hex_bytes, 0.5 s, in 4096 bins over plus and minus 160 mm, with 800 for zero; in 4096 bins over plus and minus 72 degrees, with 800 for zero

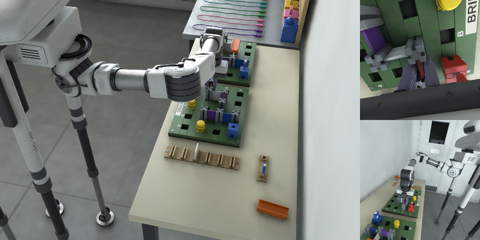R 116 935 1170, 0 100 0, -97 0 22, 15. Base. Camera 1807, 0 69 73, 100 0 0

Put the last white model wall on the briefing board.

83F7FF67F800800800DD6800800800
